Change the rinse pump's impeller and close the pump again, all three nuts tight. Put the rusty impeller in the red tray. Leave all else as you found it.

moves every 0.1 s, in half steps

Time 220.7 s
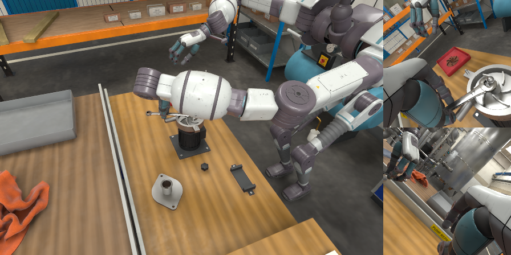C543 R487639522455589490425456451027t521534653i529581654m505582655e567597651 L475657447500600506494506400010t521460654i530429654m506429654e578612404

L502498515
hold
hold
L504498517500510500500
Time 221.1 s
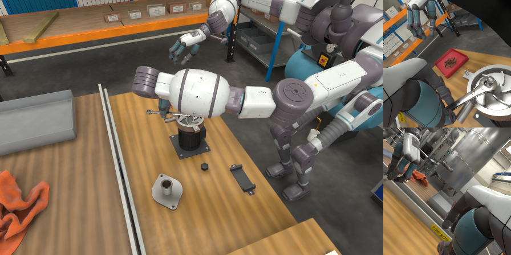C543 R487639522455589490425456451027t521534653i529581654m505582655e567597651 L475656448500600506492506401010t522460654i530430654m506429654e577612405

L504498522500516500500
L504498522500514500500
Li499506497m500502498
Lt502477493i499505498m500502499
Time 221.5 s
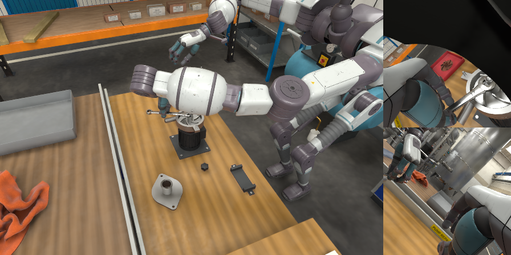C543 R487639522455589490425456451027t521534653i529581654m505582655e567597651 L475656449500600505484505401011t522463654i530432653m506431653e575611408

hold
L502500513501498499500
L500500506501490499500
L500498497500482500500
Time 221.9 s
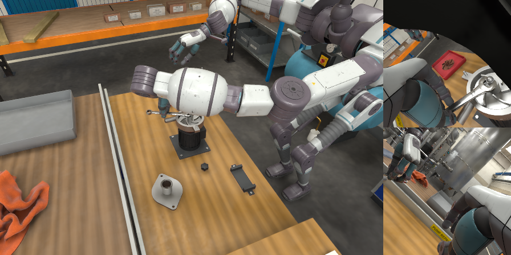C543 R487639523455589490425456451027t521534653i529581654m505582655e567597651 L475656448500600505489505401010t521462654i530431654m506432653e576612408

L501498490500476500500e522504458
L501498484500476500500
L496500486500484500500t503478493m500503498
L494500492m501505498
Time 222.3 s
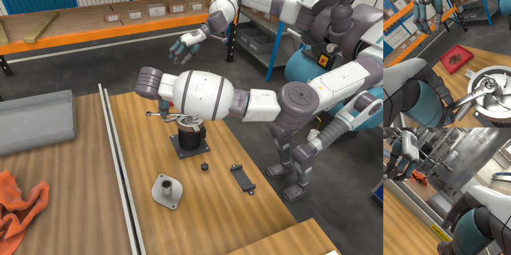C543 R488639523455589490425456451027t521534653i529581654m505582655e568597651 L475656446500600505502505400010t521459653i530429654m506428653e579612401

L493500499t504480494
hold
hold
hold
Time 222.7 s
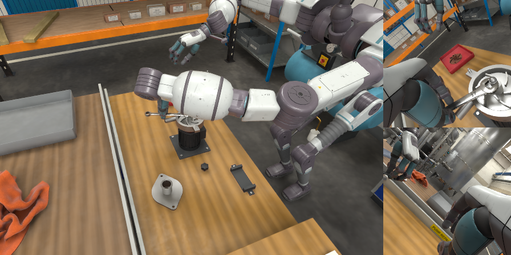C543 R487639523455589490425456451027t521534653i529581654m505582655e567597651 L474656445500600505502505400010t521458653i530428654m506428654e579612401

L496500499
L490500496
L480498493
L475496491t503481494m500507497
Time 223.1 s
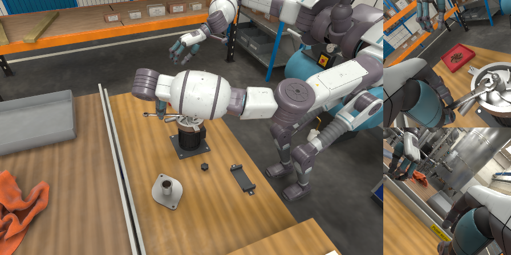C543 R487639523455589490425456451027t521534653i529581654m505582655e567597651 L471656444500600505502505400004t522454652i530430654m506429654e578611404

L483498495
Lt500492498i500507498m500502500
Lt500493497i500508497
Lt499507503i500499501m499497503
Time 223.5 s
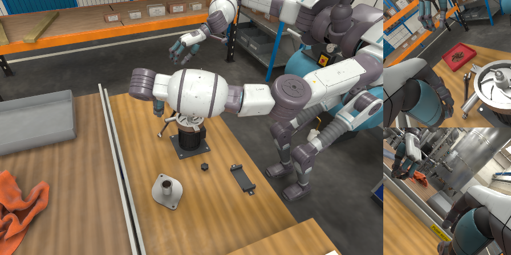C543 R487639523455589490425456451027t521534653i529581654m505582655e567597651 L470656444500600505502505400000t522447651i530433653m506433652e576610407

Lt499503502i500501501m499500502
Lt499502502m499502501
Lt500498501i500504501m500504501
Lt500497499i500503499m500501500
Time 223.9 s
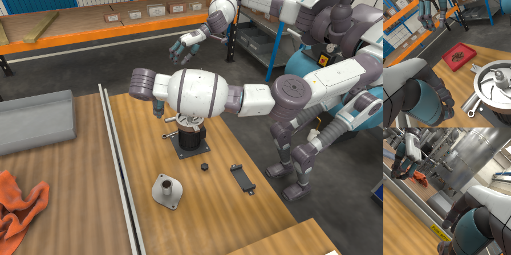C543 R487639523455589490425456451027t521534653i529581654m505582655e567597651 L470656444500600505502505400000t521450653i530433655m506435655e576610407

Lt501489497i500508497m501503499
Lt502482494i499512495m501506497
L504494487500496503500t502486495i499509496m500503498
L511480461496490510500t501504500i500494500m499489501
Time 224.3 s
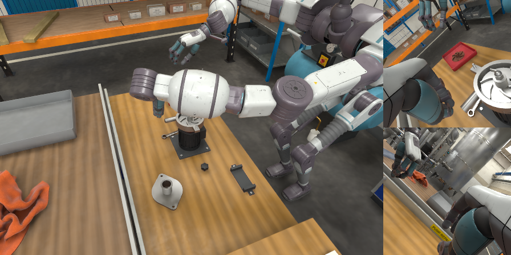C543 R487639523455589490425456451027t521534653i529581654m505582655e567597651 L470655442498600504504504400000t521447652i529434655m506437653e576610406

L519482428494480516500t500528502i501471502m500478502e560502398
L525504401491472522500t501530502i501471501m500472502e583514378
L528532388491470525500t500529500i500477500m501482500e596530379
L527550387491470525500i500490498m500485499e602540393
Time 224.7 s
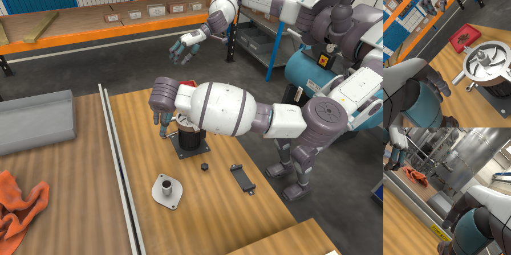C543 R488639523455589490425456451027t521534653i529581654m505582655e567597651 L474656425485599497520500402046t522475654i530406656m506410655e592613383

L525556388491468525500e601536405
L527556390490468526500i500499500e600532415
L528556391490470526500e598530427
L528558391490470526500e594528437
